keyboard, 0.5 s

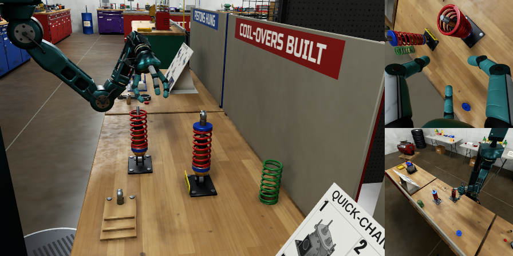R -127 329 1120, 27 87 -42, -27 48 83, 87, tips 0 -52 152, 45 26 152, -45 26 152. Base. Camera 566, 1 38 93, 100 -3 0

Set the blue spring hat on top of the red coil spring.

> d79 f38 w114 i3 q30 l2
